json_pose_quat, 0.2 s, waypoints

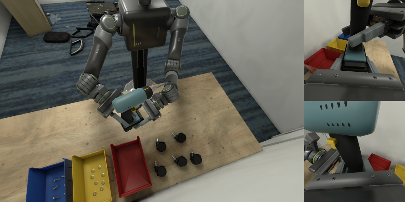R 698 -247 320, 71 59 -39, 64 -77 2, 43. L 678 -236 253, 24 -91 -33, -97 -25 0, 63. Camera 908 -259 841, -45 20 -87, 30 95 6
{"right": {"position": [0.698, -0.247, 0.320], "rotation": [0.183, -0.781, -0.289, -0.523], "gripper": 0.043}, "left": {"position": [0.678, -0.236, 0.253], "rotation": [0.356, 0.646, -0.497, 0.458], "gripper": 0.063}}

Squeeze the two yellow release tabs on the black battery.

{"right": {"position": [0.698, -0.248, 0.328], "rotation": [0.184, -0.779, -0.287, -0.526], "gripper": 0.034}, "left": {"position": [0.677, -0.230, 0.213], "rotation": [0.350, 0.647, -0.501, 0.456], "gripper": 0.053}}
